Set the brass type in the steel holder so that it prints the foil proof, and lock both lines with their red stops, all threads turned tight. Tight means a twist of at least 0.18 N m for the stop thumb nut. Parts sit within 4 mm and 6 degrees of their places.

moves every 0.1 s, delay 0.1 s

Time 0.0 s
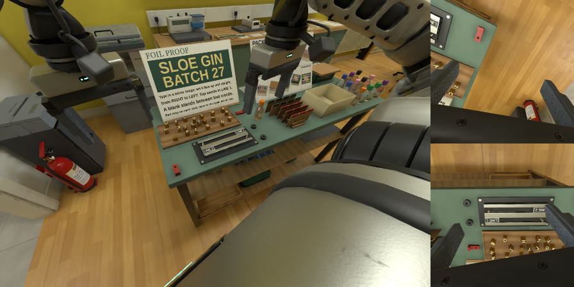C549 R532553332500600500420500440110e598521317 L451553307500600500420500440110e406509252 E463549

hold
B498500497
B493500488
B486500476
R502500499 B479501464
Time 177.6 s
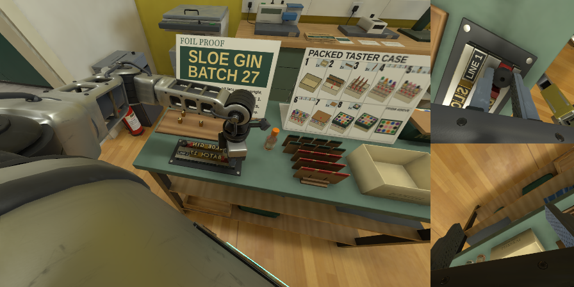C553 R604551231500600500416500554110e614519164 L515604308500600500494500400024e446547329 E531552

L500502500500555500500
L500502500500555500500
L500502499500555500500
L500502499500555500500
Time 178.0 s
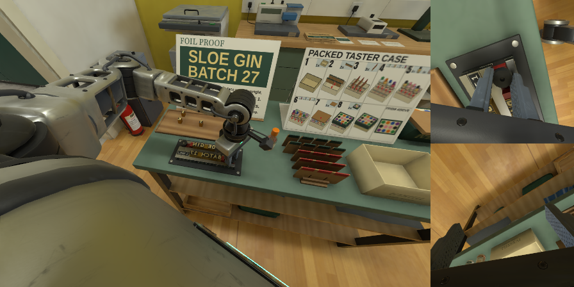C553 R604551231500600500416500554110e614519164 L515604309500600500422500438024e447543330 E531552

L500502499500556500500
L500502499500556500500
L500502499500555500500
L500502499500555500500e501491502
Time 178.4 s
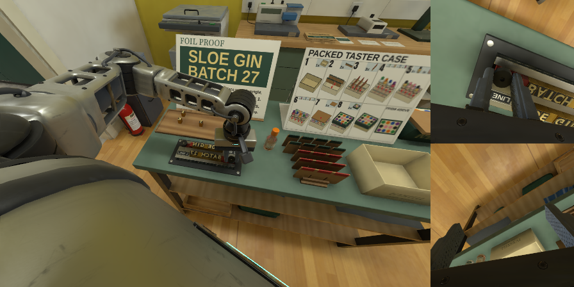C553 R604551231500600500416500554110e614519164 L515604309500600500401500517024e447540331 E531552

L500502499500555500500
L499502499500555500500
L499502499500555500500
L499502500500555500500
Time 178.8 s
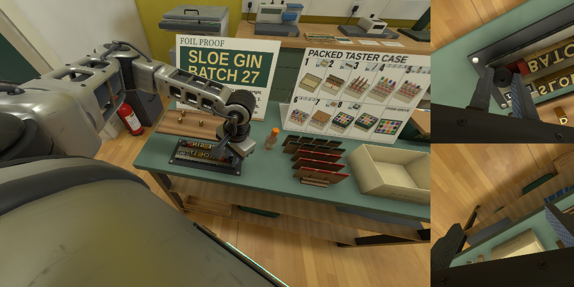C553 R604551232500600500416500554110e614519164 L515604309501600500446500584024e448537331 E531552

L499502500500552501500
L499502500500532501500
L499502500500511500500
hold
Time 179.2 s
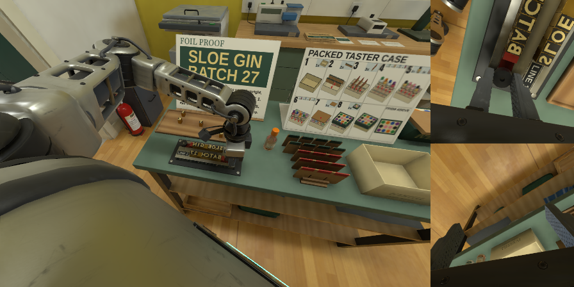C553 R604551232500600500416500554110e614519164 L515604309500600500512500599024e448535332 E531552

hold
L499502500500500501510
L499502500500500501506
L500500500500499500500
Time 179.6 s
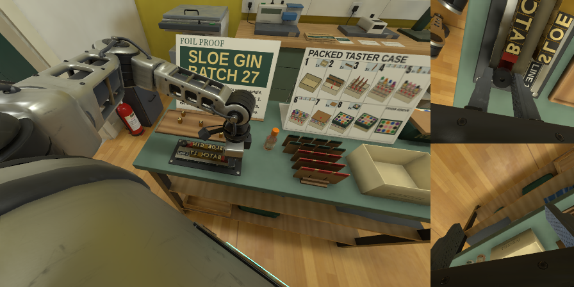C553 R604551232500600500416500554110e614519164 L515604308500600500514500599034e448535332 E531552

L500496500
L500493500500496500500
L500495500500475500500
L500499500500453500500
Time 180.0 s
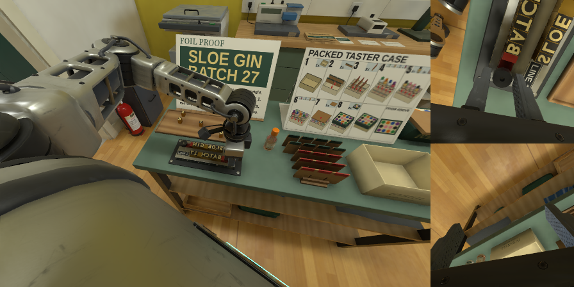C553 R604551231500600500416500554110e614519164 L515603308500600500511500599030e448535332 E531552

L500501500500444500500
L500500500500442500500e498502500
L500500500500442500500
L500500500500442500500
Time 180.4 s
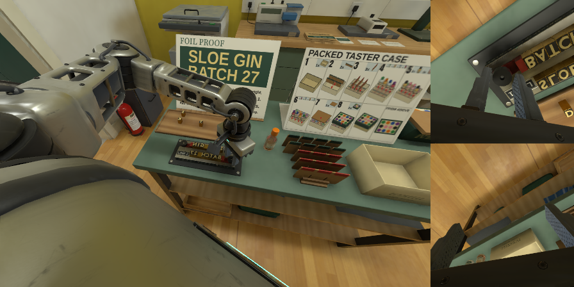C553 R604551231500600500416500554110e614519164 L515603308500600500438500578030e448537331 E531552

L500500500500442500500
L500500500500442500500
L500500500500441500500
L500500500500441500500
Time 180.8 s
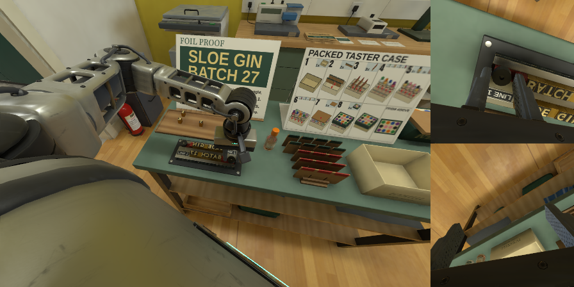C553 R604551231500600500416500554110e614519164 L515602308500600500400500502030e447539331 E531552

L500500500500442499500
L500501500500442500500e499504499
L500500500500442500500
L500500500500442500500
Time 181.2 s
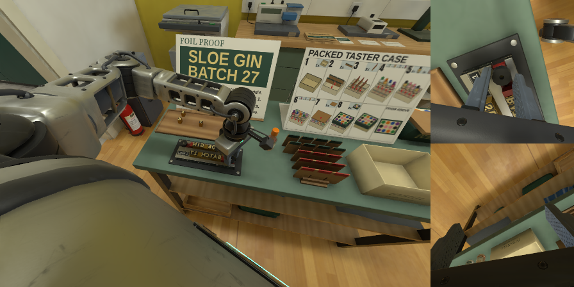C553 R604551231500600500416500554110e614519164 L515603308500600500436500423030e447542330 E531552

L500500500500442500500
L500500500500442500500
L500500500500442500500
L500500500500442500500
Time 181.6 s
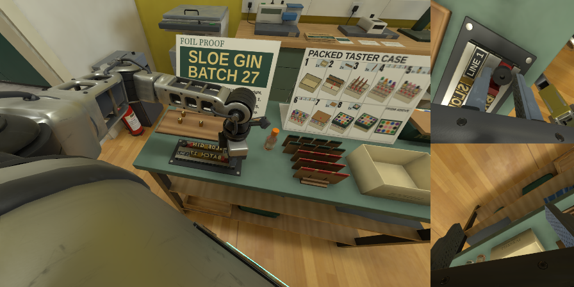C553 R604551231500600500416500554110e614519164 L515603308500600500518500402030e446546329 E531552

L500500500500441500500e500505499
L500500500500441500500
L500500500500442500500
L500500500500442500500
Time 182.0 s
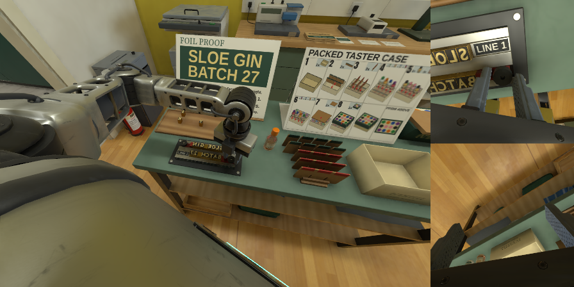C553 R604551231500600500416500554110e614519164 L515602309500600500588500453030e446548329 E531552

L500501500500442500500
L500500500500442500500
L500500500500442500500
L500501500500446500500e500506497
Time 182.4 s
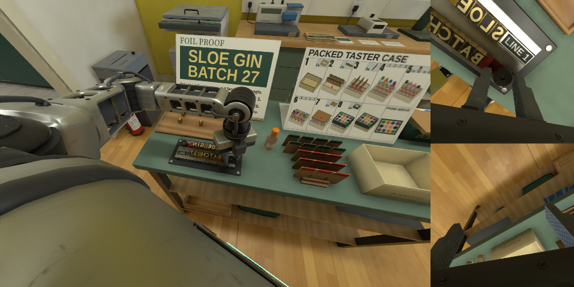C553 R604551231500600500416500554110e614519164 L515602308500600500593500538030e445553327 E531552

L501504500500466500500
L500506500500488500470
hold
L500502500
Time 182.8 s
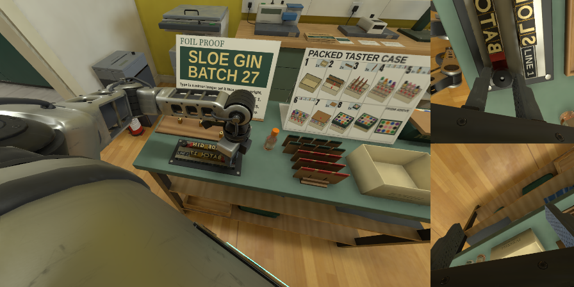C553 R604551231500600500416500554110e614519164 L515604308500600500561500579024e445555326 E531552

hold
L500502500500505500500
L500502500500525500500
L500502500500547500500
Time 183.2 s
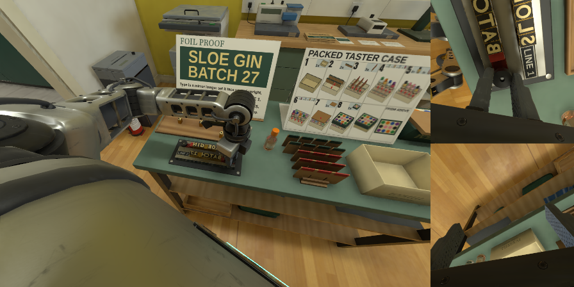C553 R604551231500600500416500554110e614519164 L515604308500600500567500574024e446555326 E531552

L500502500500557500500
L500502500500559500500
L500502500500559500500
L500502500500559500500
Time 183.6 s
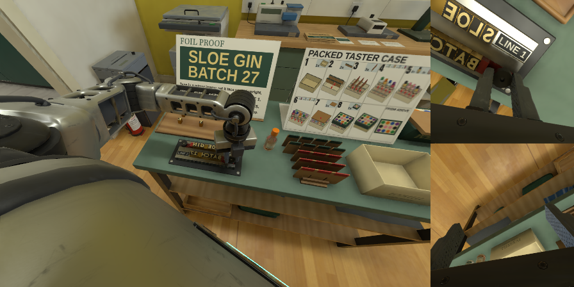C553 R604551231500600500416500554110e614519164 L515604308500600500600500501024e446552328 E531552

L500502500500560500500e501489504
L500502500500560500500
L500502500500559500500
L500502500500559500500
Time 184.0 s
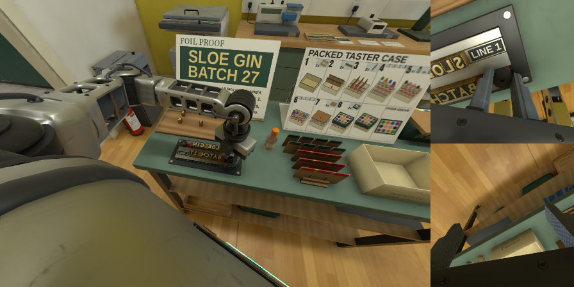C553 R604551232500600500416500554110e614519164 L515604309500600500564500423024e446548329 E531552

L500502500500560500500
L500502500500560500500
L500502500500559500500
L500502500500559499500e501491502
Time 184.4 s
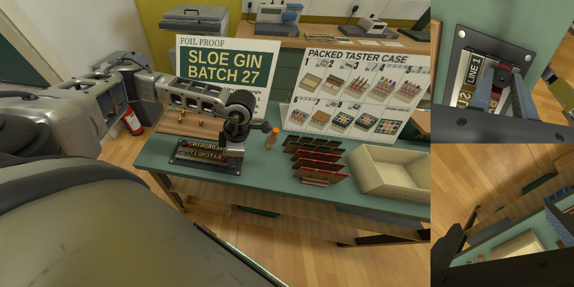C553 R604551232500600500416500554110e614519164 L515604309500600500480500402024e447545330 E531552

L500502500500560499500
L500502500501560500500
L500502500501559500500
L500502500500559500500
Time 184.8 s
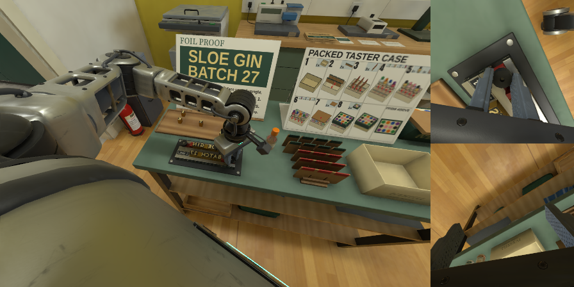C553 R604551231500600500416500554110e614519164 L515604309500600500412500453024e447541331 E531552

L500502500500560500500
L500502500500560500500e501490502
L500502500500559500500
L500502500500559500500
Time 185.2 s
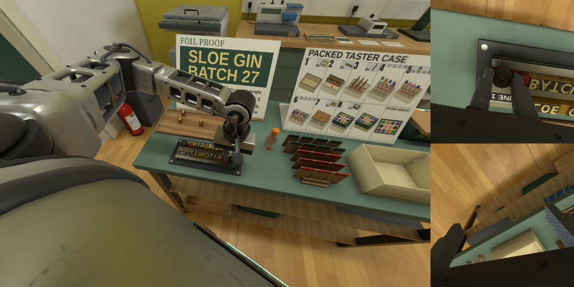C553 R604551232500600500416500554110e614519164 L515604309500600500408500539024e448538331 E531552

L500502500500560500500
L500502500500560500500
L500502500500559500500
L500502500500555500500
